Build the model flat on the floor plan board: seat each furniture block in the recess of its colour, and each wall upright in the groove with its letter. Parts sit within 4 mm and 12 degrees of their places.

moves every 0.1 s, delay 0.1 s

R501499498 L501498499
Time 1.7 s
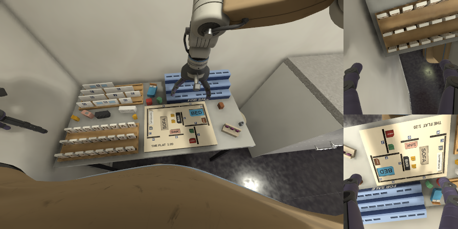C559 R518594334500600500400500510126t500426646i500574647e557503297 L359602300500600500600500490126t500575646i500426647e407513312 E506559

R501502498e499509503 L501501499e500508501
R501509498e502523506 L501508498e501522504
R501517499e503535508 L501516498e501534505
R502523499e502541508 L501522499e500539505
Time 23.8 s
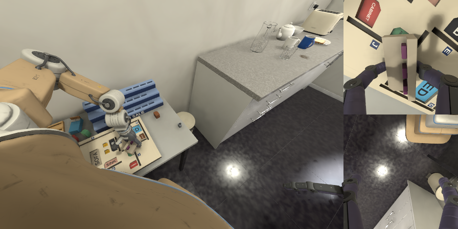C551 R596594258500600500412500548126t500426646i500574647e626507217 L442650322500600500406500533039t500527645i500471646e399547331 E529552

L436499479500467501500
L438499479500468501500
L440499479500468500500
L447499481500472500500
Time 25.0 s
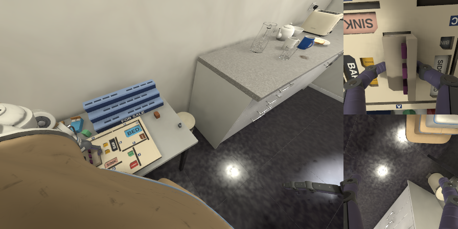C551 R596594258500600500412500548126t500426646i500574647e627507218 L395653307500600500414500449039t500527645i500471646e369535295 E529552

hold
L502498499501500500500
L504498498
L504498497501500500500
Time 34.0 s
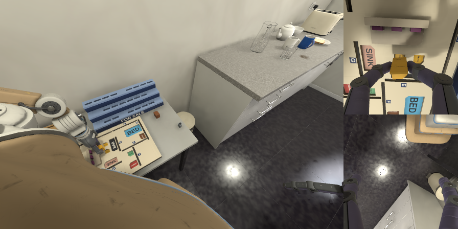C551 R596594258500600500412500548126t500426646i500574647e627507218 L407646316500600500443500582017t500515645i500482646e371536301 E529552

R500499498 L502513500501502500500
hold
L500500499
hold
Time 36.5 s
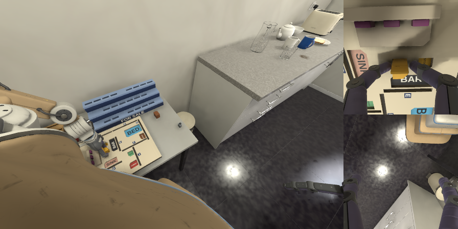C551 R596594258500600500412500548126t500426646i500574647e627507218 L408655316501600500447500585035t500526645i500474646e375540307 E529552

Lt500504500i500488500
Lt500497501i500492501
Lt500494501
Li500497502
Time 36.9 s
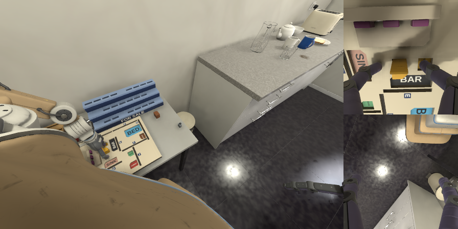C551 R596594258500600500412500548126t500426646i500574647e627507217 L408655316501600500447500585060t500537646i500460645e375540307 E529552

Li500499502
Li500500502
Li500501501
Li500502501
Li500503501
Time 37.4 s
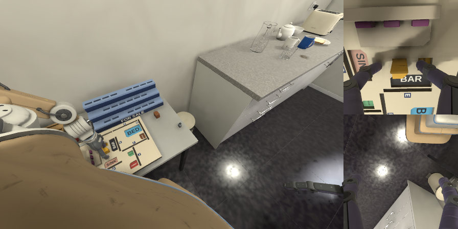C551 R596594258500600500412500548126t500426646i500574647e626507218 L408655316501600500447501585056t500534646i500461647e375540307 E529552

Li500504501
Li500505501
Li500505500
Li500505500
Li500506500
L499497500
L499490500i500507500
L503484502500502500500i500503499
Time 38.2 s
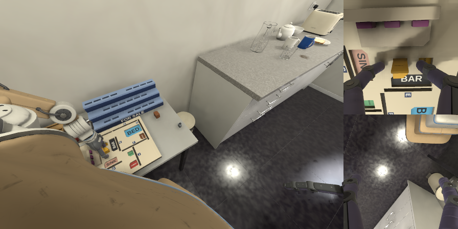C551 R596594258500600500412500548126t500426646i500574647e627507217 L408654316501600500447500585051t500534646i500466647e374540307 E529552

L508480505500505500500i500500499
L515483513500510500500
L523492522500515501500
L532498531500521501500i500499500
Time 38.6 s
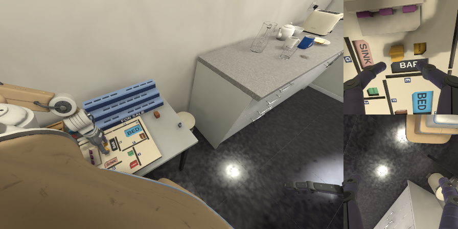C551 R596594258500600500412500548126t500426646i500574647e627507218 L413648321501600500457501590050t500534646i500467646e374539306 E529552

L538499537500526500500
L543498542500529500500e537511541
L545498543500530500500e545508542
L545498543501530500500
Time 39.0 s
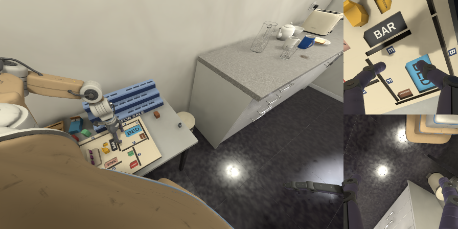C551 R596594258500600500412500548126t500426646i500574647e627507217 L431648340501600499500501600050t500534646i500467646e391545325 E529552

L545498543501530500500
L545498543501529500500
L545498543501529500500
L545498543501530500500
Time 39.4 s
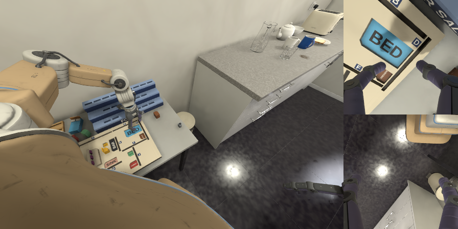C552 R596594258500600500412500548126t500426646i500574647e626507217 L448648356501600499538501593051t500534646i500467646e406547335 E529552

L544499543501530500500
L540499540501528500500
L534499534502523500500
L525499525502518500500
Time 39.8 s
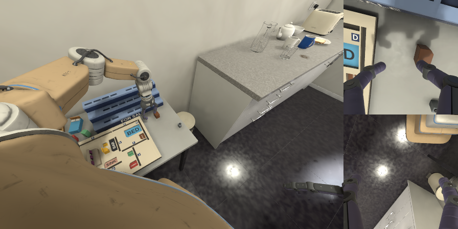C552 R596594257500600500412500548126t500426646i500574647e626507217 L466648374500600498572501569051t500534646i500467646e431548341 E529552

L515501516501512500500
L508501509501506500500
hold
L500499499
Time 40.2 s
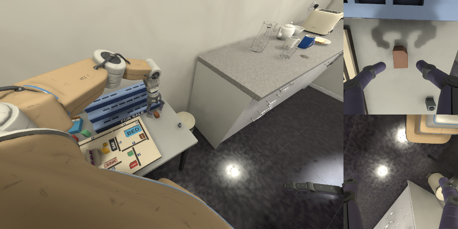C552 R596594257500600500412500548126t500426646i500574647e626507217 L472649380500600499582500558051t500534646i500467646e447551341 E529552

hold
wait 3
L498499498
hold
hold
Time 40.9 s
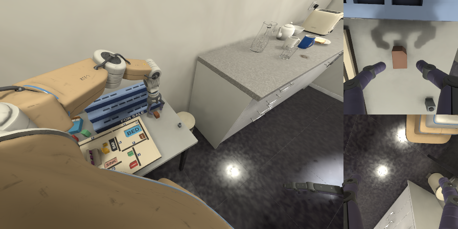C552 R596594257500600500412500548126t500426646i500574647e626507217 L472649381500600500582500558051t500534646i500467646e447551341 E529552

L499498498
hold
L499499498t500495500i500505500
L498504498
L498509497501501500500t500495500
L499513497t500494500i500505500
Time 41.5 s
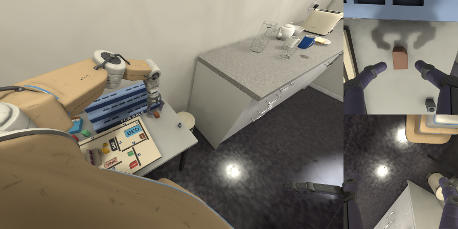C552 R596594257500600500412500548126t500426646i500574647e626507217 L472650381500600500582500558044t500531646i500470646e447551341 E529552

L499514498t500494500i500505500
L499512499t500494500
L499507499t500494500i500505500
L499502498t500494500i500505500
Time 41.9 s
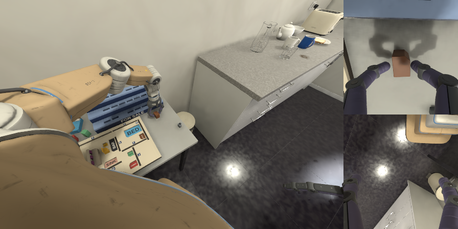C552 R596594257500600500412500548126t500426646i500574647e626507217 L472656380500600500582500557033t500524646i500475646e450556339 E529552

Lt500494500
Lt500497500i500505500
Lt500490496i500515495
Lt500480490i500530486
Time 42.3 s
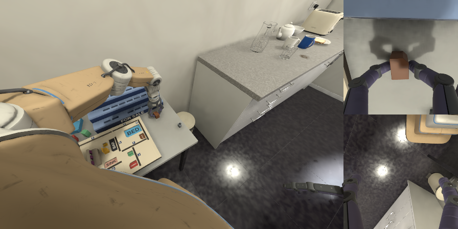C552 R596594257500600500412500548126t500426646i500574647e626507217 L472657380500600501582500557025t500519647i500478647e450557339 E529552

Lt500471485i500540477
Lt500473486
Lt500473486i500540478
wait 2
L499490498
L499483498
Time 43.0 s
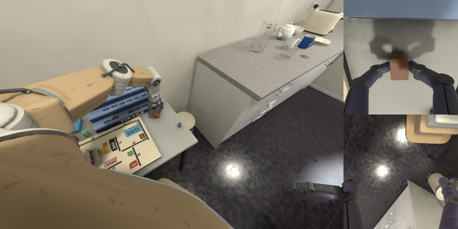C552 R596594257500600500412500548126t500426646i500574647e626507217 L472657380500600501582500557021t500517645i500479646e450557339 E529552

L498480498500499500500
L498481497500497500500
L497487494500491500500
L495495491499484500500
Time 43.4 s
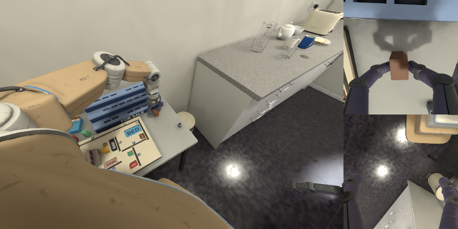C552 R596594257500600500412500548126t500426646i500574647e626507217 L472650380500600501581499559021t500517645i500479646e445551341 E529552

L494499487499475500500
L493499483500468500500
L491499480500463500500
L490498480500460500500e479502499
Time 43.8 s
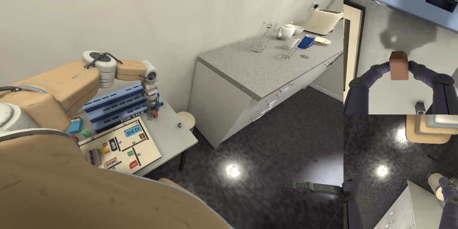C552 R596594257500600500412500548126t500426646i500574647e626507217 L470649375500600500557500582021t500517645i500479646e438551341 E529552

L491499480499460500500
L492498480499459499500
L491499480500459500500
L490499479500459500500
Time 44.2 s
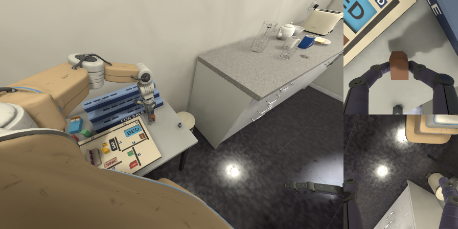C552 R596594257500600500412500548126t500426646i500574647e626507217 L466649367500600500501500600021t500517645i500479646e428553340 E529552

L491499480499460500500
L491499480499459500500
L492499480499460500500
L491498480500460500500
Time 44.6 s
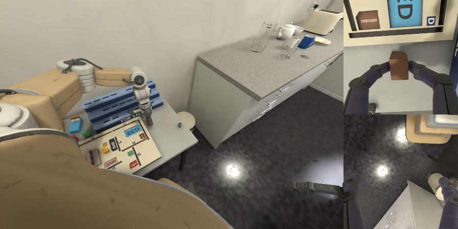C552 R596594257500600500412500548126t500426646i500574647e626507217 L462649359500600500444500583021t500517645i500479646e420556338 E529552

L491498481500460500500
L491499480500459500500
L491499480499459499500e487502494
L491499480499459499500e488500495
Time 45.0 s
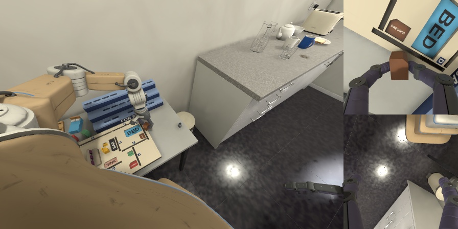C552 R596594257500600500412500548126t500426646i500574647e626507217 L459649350500600500405500531021t500517645i500479646e412558335 E529552

L491499480500459500500e490499496
L492499481500461500500e491498497
L493500483499465499500e491499496
L493502486499471500500e493502496
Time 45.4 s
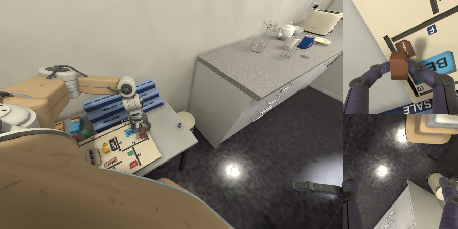C551 R596594257500600500412500548126t500426646i500574647e626507217 L455649343501600500402501479021t500517645i500480646e408558333 E529552

L495504490500480500500
L498504494500488500500
L499502496
hold
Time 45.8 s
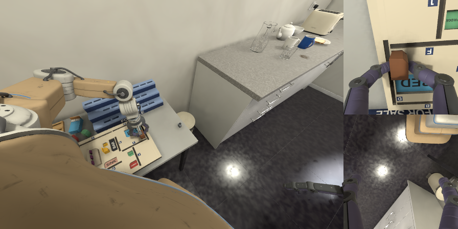C551 R596594258500600500412500548126t500426646i500574647e626507217 L453651339501600500414501449021t500517645i500480646e405559332 E529552

L500499499500500500500
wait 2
L499498501501500500500
L499498502501500499500
L500499501501500499500
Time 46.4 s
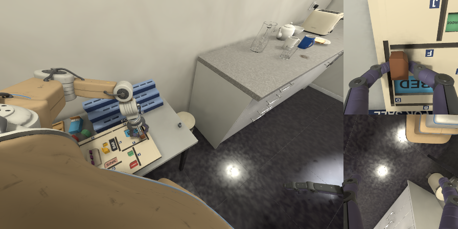C551 R596594258500600500412500548126t500426646i500574647e626507217 L453651339501600500415501448021t500517645i500479646e405559331 E529552

L500499500
Lt500474487i500540477
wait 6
L501499499
L501500499
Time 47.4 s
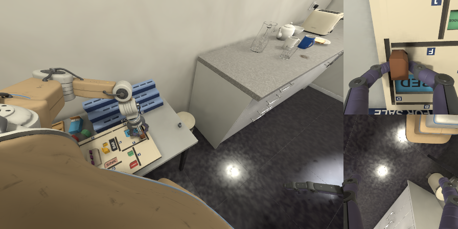C551 R596594258500600500412500548126t500426646i500574647e626507217 L453651340502600501415502448021t500517645i500480646e405559331 E529552

L500501498
L499501498
L500502499
L500503499
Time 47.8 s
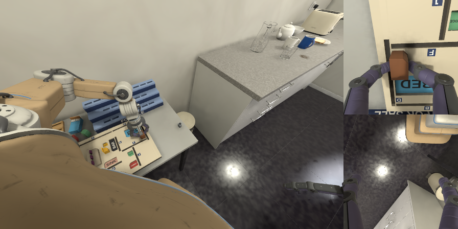C551 R596594258500600500412500548126t500426646i500574647e626507217 L453652339502600501415502448021t500517645i500480646e405559331 E529552

L500503499
L500504499
hold
hold
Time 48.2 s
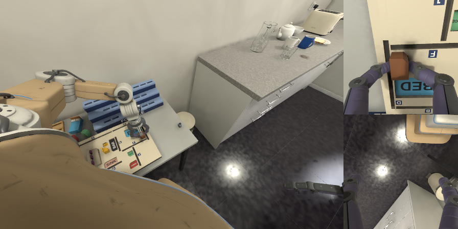C551 R596594258500600500412500548126t500426646i500574647e626507217 L454654339502600501415502448021t500517645i500480646e406560331 E529552

L500499499500500500500
hold
Lt500480491i500532485
Lt500493498i500512497
Lt500501500i500499500
Lt500503500i500497500
L499500499t500505500i500495500
Lt500512500i500490500
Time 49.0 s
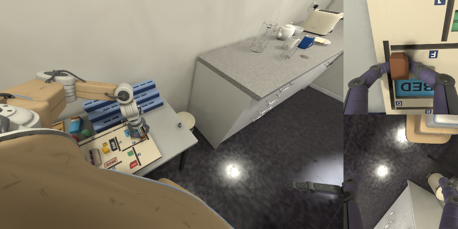C551 R596594258500600500412500548126t500426646i500574647e626507217 L454654339501600501415502448025t500520646i500478646e406560331 E529552

hold
Lt500507500i500495500
hold
hold
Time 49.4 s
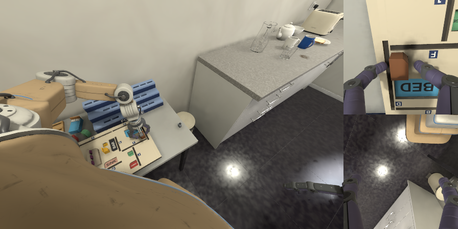C551 R596594258500600500412500548126t500426646i500574647e626507217 L453655339501600501415502448045t500531646i500469646e406560331 E529552

L500497499
L500491499
L500484500
L503479501
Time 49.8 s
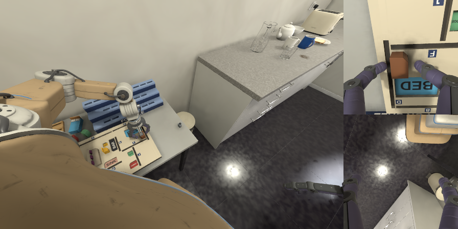C551 R596594258500600500412500548126t500426646i500574647e626507217 L453652339502600501415502448045t500531646i500469646e405560331 E529552

L508478502e508488508
L519484506e521487514
L530493510499499501500e534492517
L543498514499498501500e548493519
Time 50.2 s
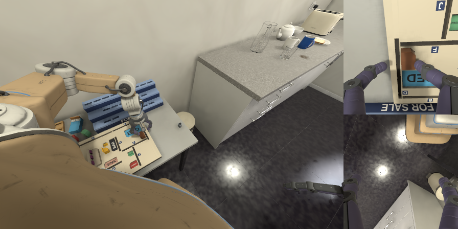C551 R596594258500600500412500548126t500426646i500574647e627507217 L459646342502600501415502448045t500531646i500469646e408555334 E529552

L552498518500498500500e557495516
L558498521501498500500e562499511
L560498521501497500500e566501505
L558499519
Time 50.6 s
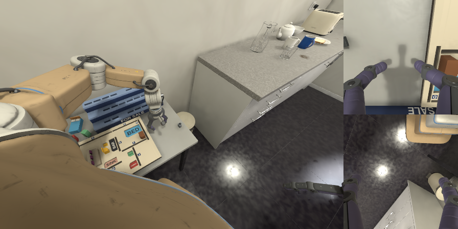C552 R596594257500600500412500548126t500426646i500574647e626507217 L485646351500600500417500444045t500531646i500469646e438553341 E529552

L557499519501498500500
L550505517
L541510514500498500500
L527510510
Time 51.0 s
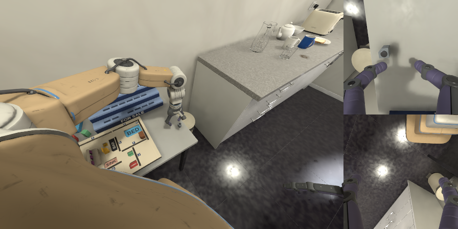C552 R596594257500600500412500548126t500426646i500574647e626507217 L505647358500600499418499443045t500531646i500469646e459554337 E529552

L516506506
L506503502
hold
L497499499501500500500
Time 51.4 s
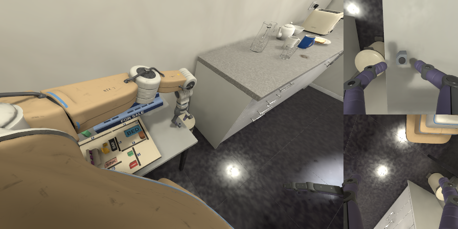C551 R596594257500600500412500548126t500426646i500574647e626507217 L511650361500600499419500442045t500531646i500469646e475556329 E529552

hold
L498499498t500495500i500505500
L497504499
L495509499501499500500
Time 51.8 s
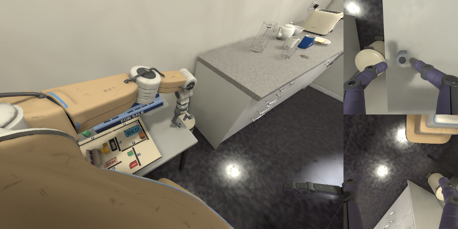C552 R596594257500600500412500548126t500426646i500574647e626507217 L511651361500600500419500442039t500528646i500472646e476557328 E529552

L495514498t500495500i500505500
L495515498t500495500i500504500
L498510499i500505500
L499506499t500495500i500504500
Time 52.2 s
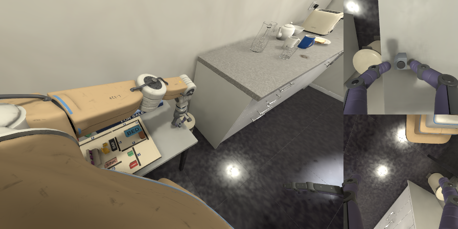C552 R596594257500600500412500548126t500426646i500574647e626507217 L510657361500600500419500441030t500523646i500476646e479561324 E529552

L498502498t500496500i500504500
Lt500496500i500504500
L497498498t500496500i500504500
Lt500496500i500504500
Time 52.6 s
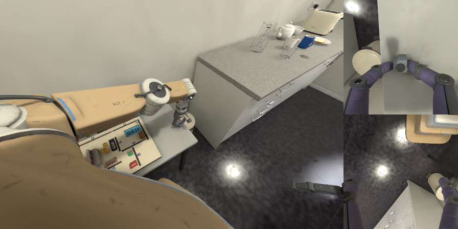C551 R596594257500600500412500548126t500426646i500574647e626507217 L511658361500600501419500441021t500518646i500481646e481563321 E529552

Lt500499500i500501500
Lt500490496i500516494
Lt500480490i500531484
Lt500473485i500539476
Li500538478
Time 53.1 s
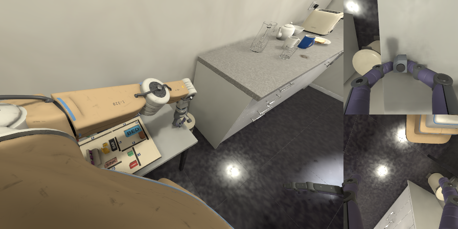C551 R596594257500600500412500548126t500426646i500574647e626507217 L511658361499600501419500441016t500516646i500483646e481563321 E529552

Lt500473486i500538478
Lt500474486
hold
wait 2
L497491498e493493509
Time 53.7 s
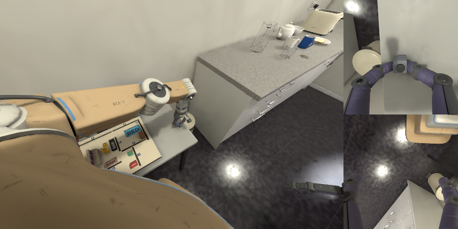C551 R596594257500600500412500548126t500426646i500574647e626507217 L511658361500600501419500441015t500515645i500483646e481563321 E529552

L496482497e482485522
L493468498500499500500e469476531
L488459497500498500500e463473531
L476463495499494500500
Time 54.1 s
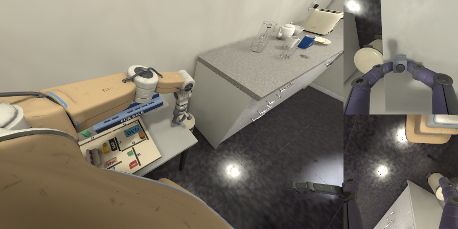C552 R596594257500600500412500548126t500426646i500574647e626507217 L510649361500600501420500440015t500515645i500483646e473557330 E529552

L463475494499491500500
L450488492499487500500
L440495489499485500500
L436499485499484500500
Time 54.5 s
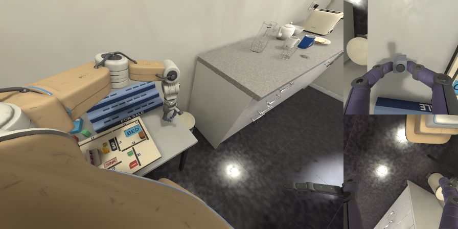C552 R596594257500600500412500548126t500426646i500574647e626507217 L490640358500600502432501427015t500515645i500483646e443551341 E529552

L435500482499483500500
L435499480499483500500
L437499478499483500500
L438499475499483500500
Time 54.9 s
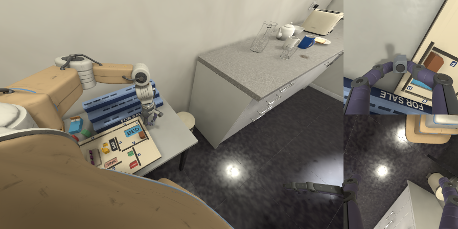C552 R596594257500600500412500548126t500426646i500574647e626507217 L466640352500600502450501414015t500515645i500483646e422552339 E529552

L440499473499483500500
L442499470499483500500
L443500468500483501500
L442499466500482501500
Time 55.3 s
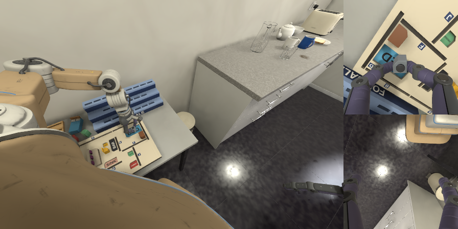C551 R596594258500600500412500548126t500426646i500574647e627507217 L438641338500600501476501403015t500515645i500483646e392548325 E529552

L444499464499482500500
L445499461499482500500
L448499460500482500500
L450498459500482500500
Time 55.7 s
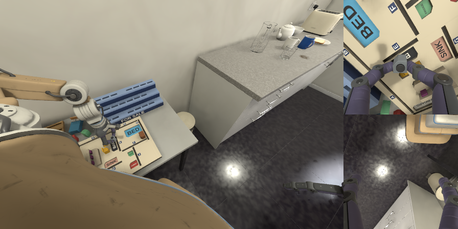C551 R596594258500600500412500548126t500426646i500574647e627507217 L414641323499600501503501400015t500515645i500483646e375537307 E529552

L450498456500481500500e478468452
L452499455500480500500
L456500454500480499500
L458505455500481500500
